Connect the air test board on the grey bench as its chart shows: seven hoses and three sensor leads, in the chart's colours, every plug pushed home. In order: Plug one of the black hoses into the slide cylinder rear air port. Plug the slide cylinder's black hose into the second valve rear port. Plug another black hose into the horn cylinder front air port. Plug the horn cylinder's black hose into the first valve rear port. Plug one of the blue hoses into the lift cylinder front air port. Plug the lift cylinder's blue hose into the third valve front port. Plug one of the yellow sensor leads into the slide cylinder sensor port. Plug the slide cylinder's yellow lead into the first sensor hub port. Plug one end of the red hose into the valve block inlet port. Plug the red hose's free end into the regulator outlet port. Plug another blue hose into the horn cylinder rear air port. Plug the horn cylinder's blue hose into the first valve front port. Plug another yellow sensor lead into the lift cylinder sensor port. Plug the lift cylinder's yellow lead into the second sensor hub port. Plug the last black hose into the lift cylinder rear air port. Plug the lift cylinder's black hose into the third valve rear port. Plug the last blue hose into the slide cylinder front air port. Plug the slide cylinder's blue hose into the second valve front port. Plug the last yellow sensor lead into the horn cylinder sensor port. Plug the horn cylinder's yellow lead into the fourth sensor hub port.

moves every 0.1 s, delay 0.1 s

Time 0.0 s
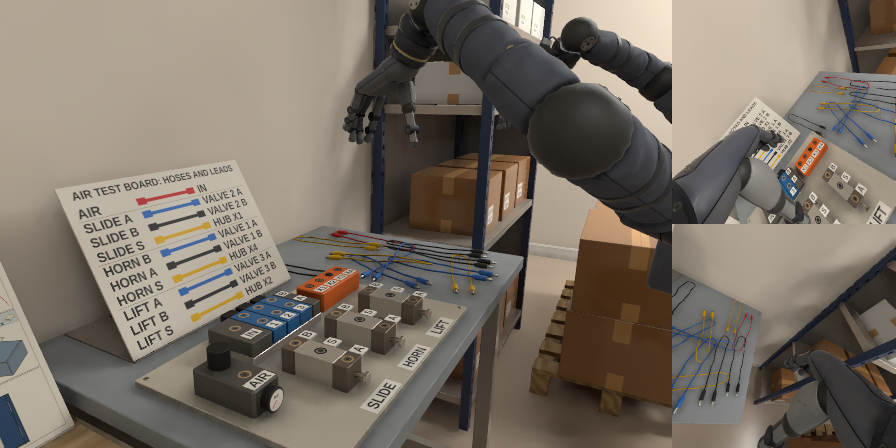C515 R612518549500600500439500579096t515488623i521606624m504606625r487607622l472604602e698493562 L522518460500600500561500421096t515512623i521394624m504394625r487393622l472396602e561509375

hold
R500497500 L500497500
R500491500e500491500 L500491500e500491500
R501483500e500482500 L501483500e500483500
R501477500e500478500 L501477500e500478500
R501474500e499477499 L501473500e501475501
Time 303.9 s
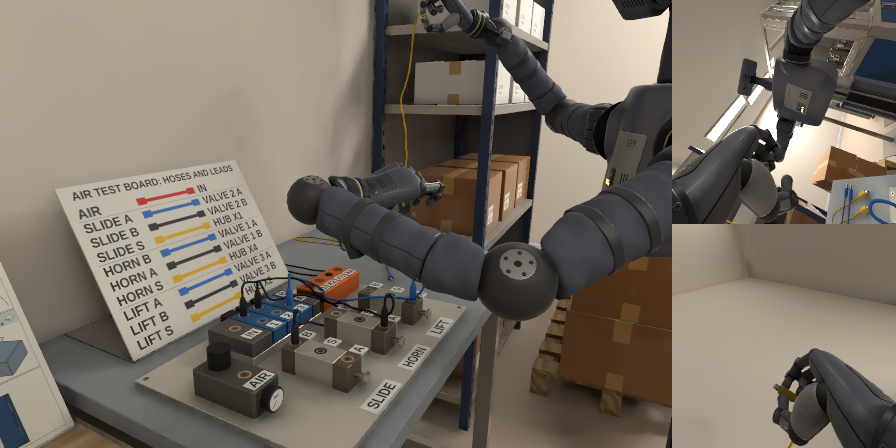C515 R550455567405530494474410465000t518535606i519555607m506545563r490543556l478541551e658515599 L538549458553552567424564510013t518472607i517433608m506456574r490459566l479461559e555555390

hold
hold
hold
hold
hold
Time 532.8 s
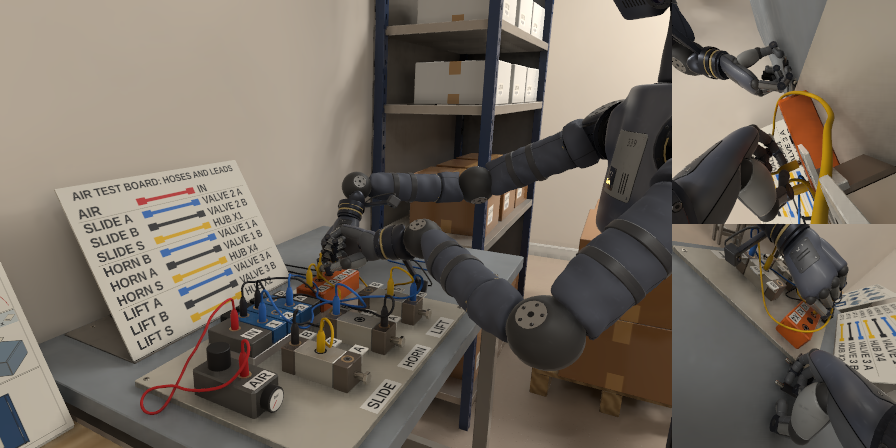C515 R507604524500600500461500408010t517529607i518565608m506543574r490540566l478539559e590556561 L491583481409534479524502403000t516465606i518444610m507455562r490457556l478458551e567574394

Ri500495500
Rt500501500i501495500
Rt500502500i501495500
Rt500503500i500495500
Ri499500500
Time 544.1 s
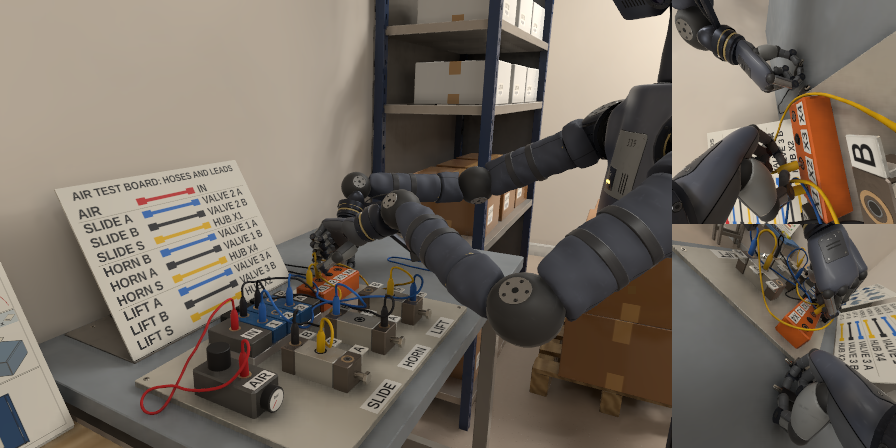C515 R506604524500600500461500408000t518535606i519555607m506545562r490543556l478542550e590556560 L489584481426564481525500403000t517465606i518444609m506456564r490459557l478458551e561567396

L501501500500500502500t501489494i501511493
L501501500501500504500
L501501500501500505500t503487493i503513492
L501501500501500506500t503485492i503515491
L501501500501500506500t503483490i504516489
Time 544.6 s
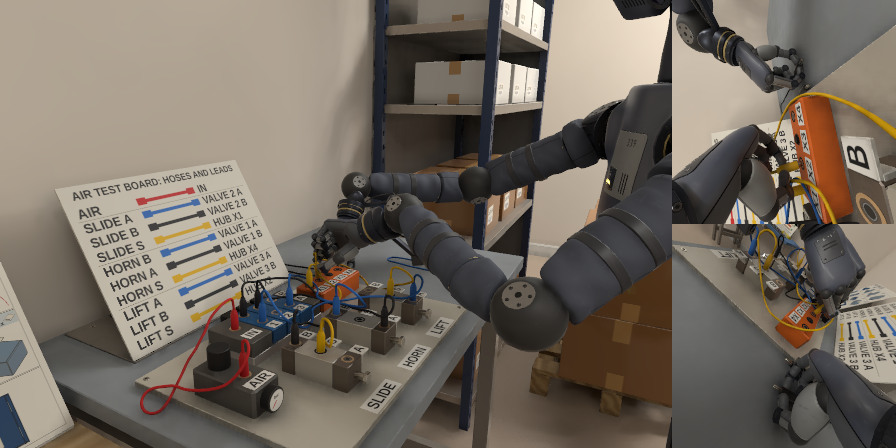C515 R506604524500600500461500408000t518535606i519555607m506545562r490543556l478542550e590556560 L490584481422560481525502403001t516465606i518444609m506455562r490457556l478458551e562568395

L501502500501500505500t503481489i504518487
L501502500501500505500t504479487i505520485
L502502500501500505500t504478486i505521484
L501502500501500505500
L501502500500499505500
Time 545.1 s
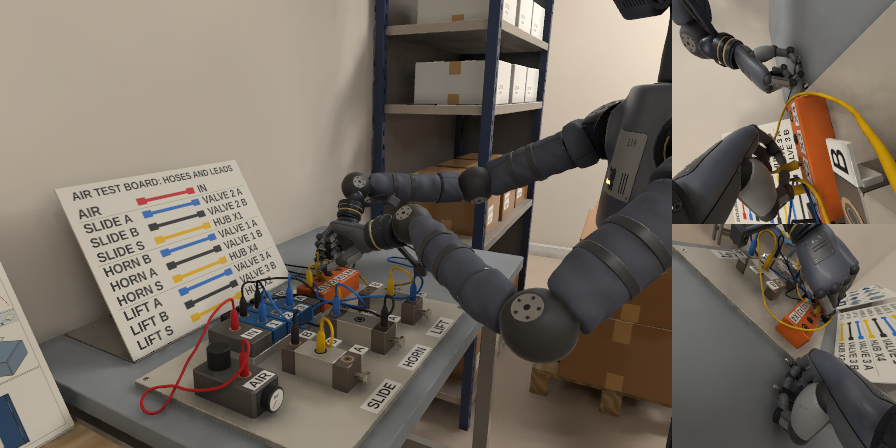C515 R507604524500600500461500408000t518535606i519555607m506545562r490543556l478542550e590556560 L490584481417552483524507403000t516465606i518444609m506455562r490457556l478458551e565572394

L501502500500499503500
hold
hold
L499504500
L499507499
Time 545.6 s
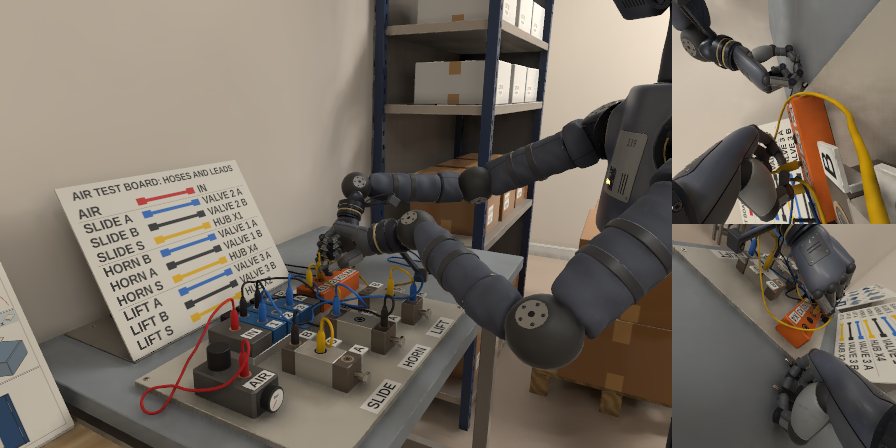C515 R507604524500600500461500408000t518535606i519555607m506545562r490543556l478542550e590556560 L491584481414548482525508403000t516465606i518444609m506455562r490457556l478458551e567573394

L500509499
L500511499
L500513498e501501497
L499514498
L499515497
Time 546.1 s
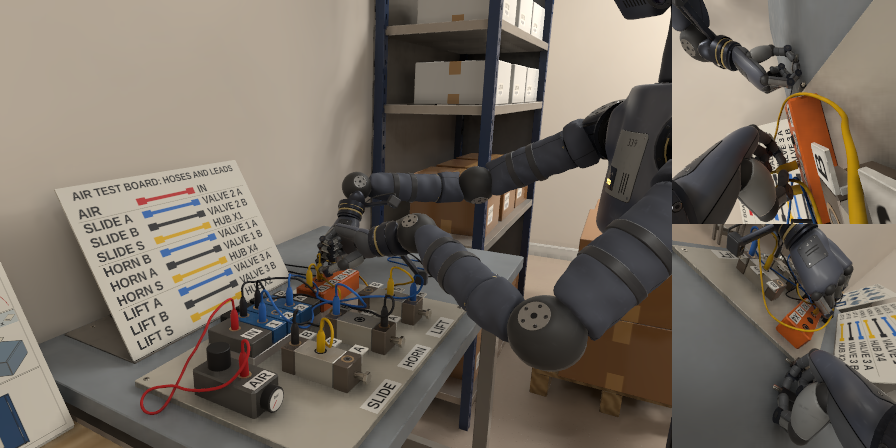C515 R507604524500600500461500408000t518535606i519555607m506545562r490543556l478542550e590556560 L491585481414547483524509403000t515464606i518444609m506455562r490457556l478458551e567574393

L499514497
hold
L499514497
hold
hold
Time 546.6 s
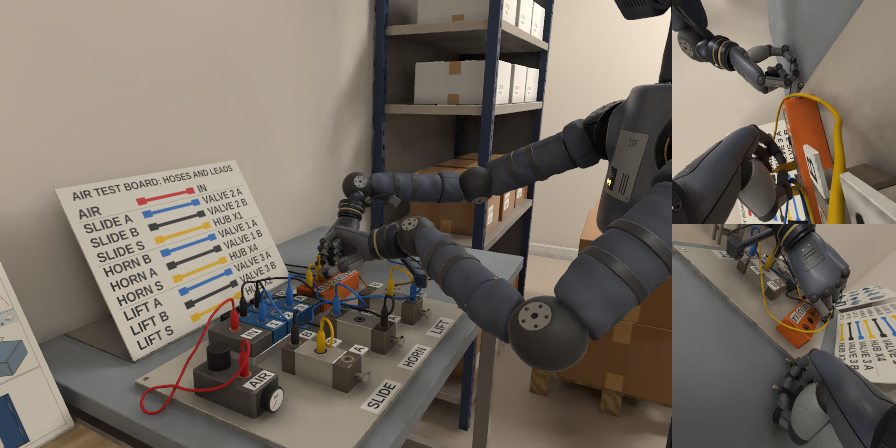C515 R507604524500600500461500408000t518535606i519555607m506545562r490543556l478542550e590556560 L491586481414547483524510403000t515464606i518443609m506455562r490457556l478458551e567574393

L499508498
L499503499
L499500500
L499498501
L499498501
